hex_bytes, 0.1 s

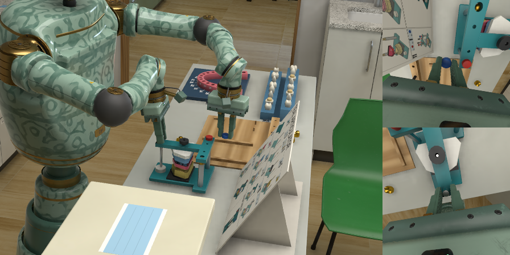R -50 846 1666, 17 98 -4, -21 0 -98, 19. L 138 827 1672, 0 100 0, -93 0 37, 20. Base. Camera 974, 2 44 90, 100 -4 0

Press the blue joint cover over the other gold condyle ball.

800800800800800800D4094288B7FF81E7FF79FFFF800800800
